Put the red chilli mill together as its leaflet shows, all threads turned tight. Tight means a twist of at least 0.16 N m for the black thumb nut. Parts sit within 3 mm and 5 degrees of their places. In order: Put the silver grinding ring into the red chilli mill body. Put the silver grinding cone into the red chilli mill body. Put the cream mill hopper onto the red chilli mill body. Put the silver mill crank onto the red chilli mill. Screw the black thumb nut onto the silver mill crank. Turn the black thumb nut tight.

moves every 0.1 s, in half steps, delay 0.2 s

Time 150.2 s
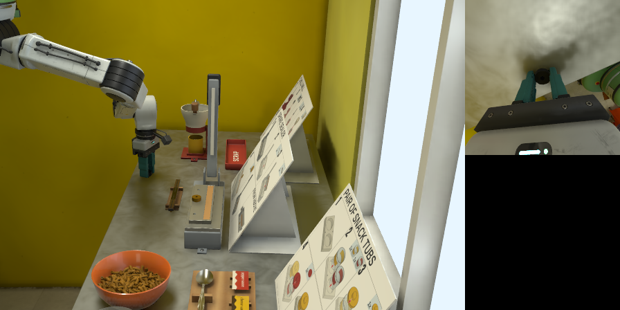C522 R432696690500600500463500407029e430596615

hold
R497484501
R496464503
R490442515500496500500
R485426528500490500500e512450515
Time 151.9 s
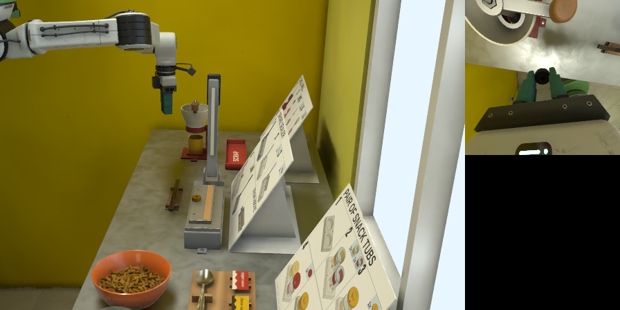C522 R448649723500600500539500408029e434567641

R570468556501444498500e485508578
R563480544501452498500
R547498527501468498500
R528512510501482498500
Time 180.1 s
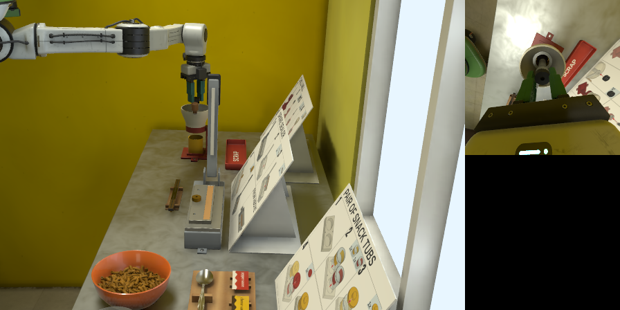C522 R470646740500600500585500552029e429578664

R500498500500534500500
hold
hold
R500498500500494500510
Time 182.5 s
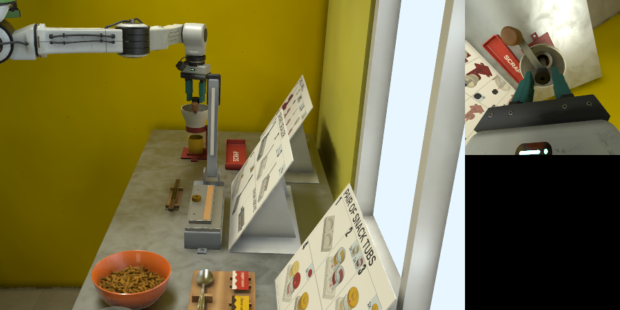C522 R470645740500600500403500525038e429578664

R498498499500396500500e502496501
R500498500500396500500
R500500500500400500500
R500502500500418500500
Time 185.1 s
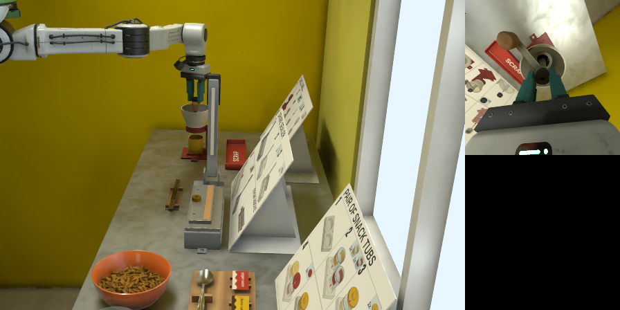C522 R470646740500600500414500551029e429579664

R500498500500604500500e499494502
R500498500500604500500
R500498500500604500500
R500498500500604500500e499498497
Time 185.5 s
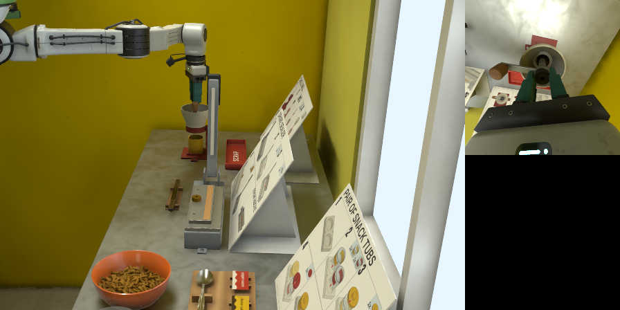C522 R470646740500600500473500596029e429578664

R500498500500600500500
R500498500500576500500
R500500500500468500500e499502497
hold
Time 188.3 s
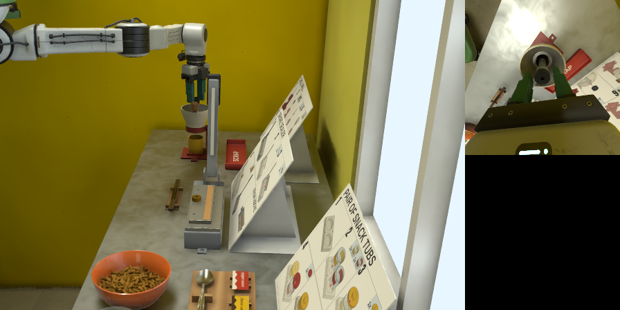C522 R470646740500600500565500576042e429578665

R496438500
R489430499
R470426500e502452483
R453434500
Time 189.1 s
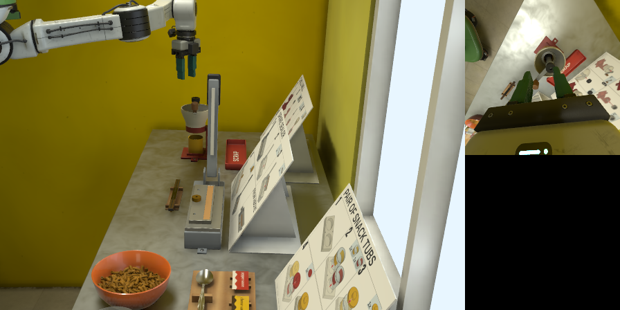C522 R461624740501600500565500576042e430566660

hold
hold
hold
hold
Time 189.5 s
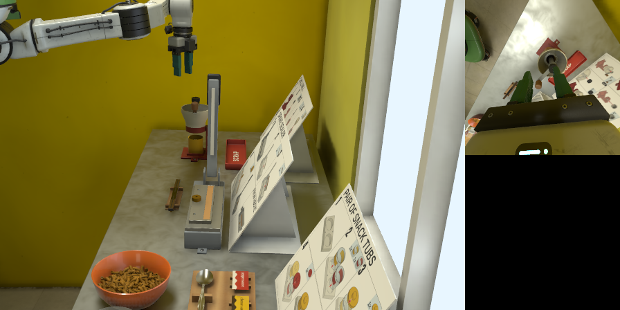C522 R459622740500600500565500576042e430564659

hold
hold
hold
hold
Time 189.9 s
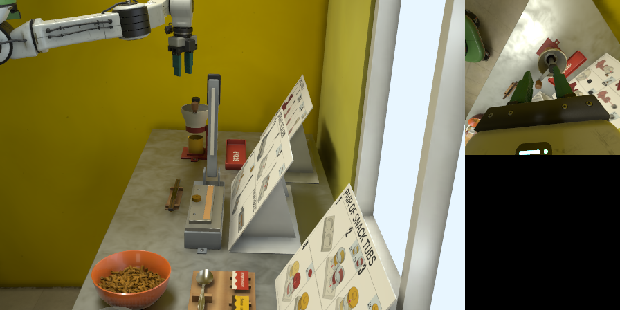C522 R459622740500600500565500576042e430564659

hold
hold
hold
hold
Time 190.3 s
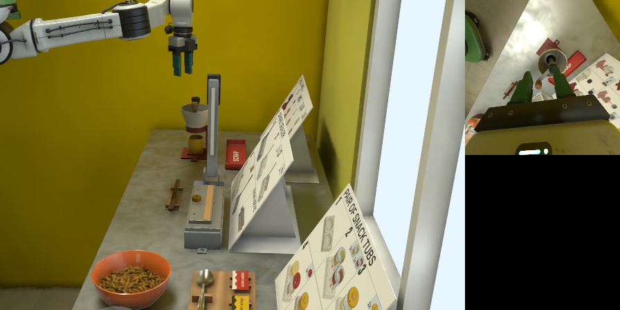C522 R459622740500600500565500576042e430564659

done
